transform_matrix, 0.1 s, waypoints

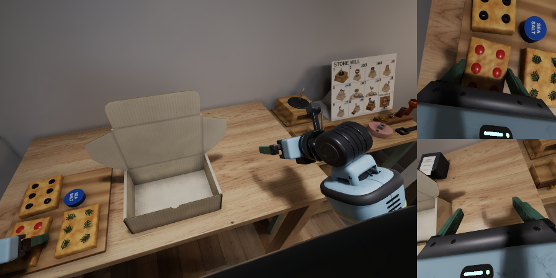R 432 -346 176, 71 0 -70, -1 -100 0, 110. L 423 389 33, 54 -3 -84, -6 -100 0, 87. Base. Camera 96 -23 585, 70 -21 -68, -28 -96 0
right matrix: 0.700 -0.006 0.714 0.432 -0.007 -1.000 -0.001 -0.346 0.714 -0.004 -0.700 0.176; gripper: 0.110
left matrix: 0.838 -0.064 0.541 0.423 -0.055 -0.998 -0.033 0.389 0.543 -0.002 -0.840 0.033; gripper: 0.087
base: 0.000 0.000 0.000

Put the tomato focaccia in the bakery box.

left matrix: 0.837 -0.053 0.544 0.422 -0.047 -0.999 -0.026 0.387 0.545 -0.004 -0.839 0.059; gripper: 0.085
base: 0.000 0.000 -0.001
